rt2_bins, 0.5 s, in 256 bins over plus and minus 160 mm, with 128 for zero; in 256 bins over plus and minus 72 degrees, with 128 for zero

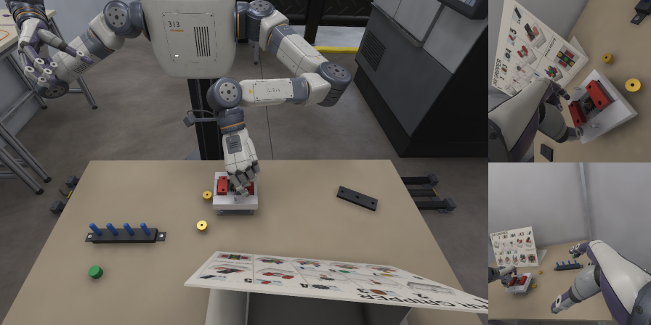R 426 -239 318, 26 74 -62, 96 -27 8, 96, tips 15 -12 123, 24 105 124, 6 106 125, -10 40 67, -22 39 60. L 580 170 93, 0 34 -94, -100 1 0, 41, tips 15 -9 124, 15 -85 125, 6 -44 74, -10 -41 66, -21 -39 59. Camera 980 152 607, -67 2 -74, 2 100 1

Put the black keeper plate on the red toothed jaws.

0 128 128 128 128 128 128 0 128 128 128 128 128 128 128 128 128 128 128 128 128 128 128 128 128 128 128 128 128 0 128 145 127 135 111 127 128 83 170 128 128 128 128 128 128
